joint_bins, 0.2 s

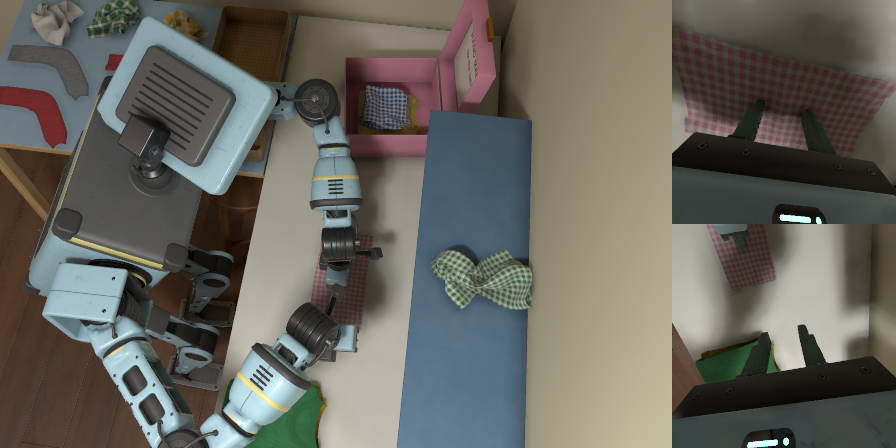R joints 123 53 -76 110 93 -89 -34, 517 -228 993, 20 18 -96, 98 0 21, 39. L joints 125 8 -113 89 95 -68 79, 489 -7 794, 1 0 -100, -1 -100 0, 53. Torso joints 366. Base. Camera 578 -639 2399, -7 43 -90, 99 13 -1

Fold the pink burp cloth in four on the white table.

128 128 128 128 128 128 128 89 128 128 128 128 128 127 129 123 128 128 128 128
